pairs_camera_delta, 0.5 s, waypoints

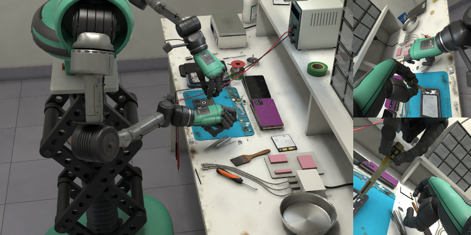R 162 36 1797, 62 59 52, 77 -57 -27, 16, tips 17 25 106, 17 68 107, 6 44 74, -10 41 66, -21 39 60. L 103 -78 1829, 6 79 61, -63 -44 64, 5, tips 14 -37 124, 23 -57 125, 6 -58 125, -10 -43 56, -22 -42 51. Base. Camera 1888, -1 -81 -58

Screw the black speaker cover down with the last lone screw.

R: position x=+0 y=-1 z=+0 thumb thumb_x=+0 thumb_y=-1 thumb_z=+1 index index_x=+0 index_y=+0 index_z=+0 middle middle_x=+0 middle_y=+0 middle_z=-1 ring ring_x=+0 ring_y=+0 ring_z=+0 little little_x=+0 little_y=+0 little_z=+0 | L: position x=-1 y=+0 z=+2 rotation rx=+0.1 ry=+23.9 rz=+17.0 grip=-5 thumb thumb_x=+2 thumb_y=-9 thumb_z=-3 index index_x=-1 index_y=+4 index_z=-1 middle middle_x=+0 middle_y=+2 middle_z=-1 ring ring_x=+0 ring_y=+0 ring_z=+0 little little_x=+1 little_y=+1 little_z=+1 | base forward=+0 left=+0 turn_left=+0.0
